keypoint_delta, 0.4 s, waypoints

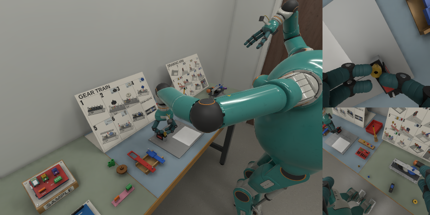R 524 182 996, -63 78 -4, 6 9 99, 126, tips 0 -75 146, 12 74 147, -12 74 147. L 8 538 653, 1 100 -1, -96 1 -28, 9, tips 0 13 129, 12 -14 131, -12 -12 128. Base. Camera 589, -1 51 86, 100 2 0

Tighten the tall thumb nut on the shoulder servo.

R500500500 L505500497511501521489501482t500496498i500509496m500501500 B500500500
